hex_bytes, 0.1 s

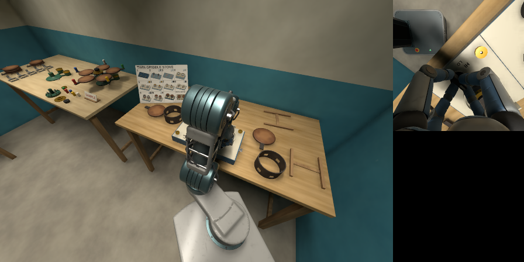R 135 615 458, 0 100 0, 43 0 90, 33, tips 0 -25 157, 14 0 153, 0 27 157, -13 0 153. Base. Head -19 48. Camera 718, 0 74 67, 100 0 0

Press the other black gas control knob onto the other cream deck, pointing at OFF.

8057FB8127ED7F9801E23800800800800800800800800800800800800800800800800800
